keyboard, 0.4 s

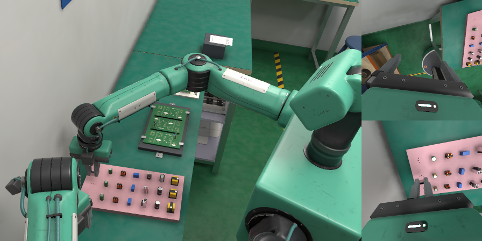R -175 847 713, 0 100 1, 100 0 -8, 12. L -160 692 386, 0 100 0, 49 0 87, 110. Camera 915, 7 65 76, 99 -11 0

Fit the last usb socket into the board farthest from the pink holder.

R> d50 r5 w71 q16 x12
